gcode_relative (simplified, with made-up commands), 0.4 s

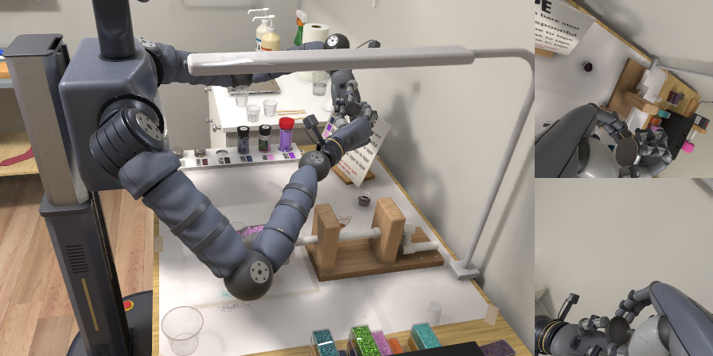R 604 19 322, 30 95 3, 89 -29 36, 34, tips 16 20 124, 24 69 126, 5 69 125, -10 43 56, -22 42 51. L 607 33 321, -30 -95 -3, -34 8 94, 35, tips 15 -21 124, 24 -71 125, 6 -70 125, -10 -40 64, -21 -39 58. Base. Camera 169 -966 811, 18 81 -56, 98 -19 3

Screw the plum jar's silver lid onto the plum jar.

T1 G91 G1 X0.0 Y0.0 Z0.0 A0.0 B0.0 C0.0 S35.9
T1 M100 (thumb) -1.5 -17.7 3.1
T1 M100 (index) 1.3 9.4 2.4
T1 M100 (middle) 0.0 10.4 3.0
T2 G91 G1 X0.0 Y0.0 Z0.0 A0.0 B0.0 C0.0 S18.9
T2 M100 (thumb) 0.5 -2.9 -0.8
T2 M100 (index) -0.2 3.0 -0.8
T2 M100 (middle) -0.9 3.1 -1.0
T2 M100 (ring) 0.1 0.1 -2.8
T2 M100 (little) 0.6 -1.1 -2.6
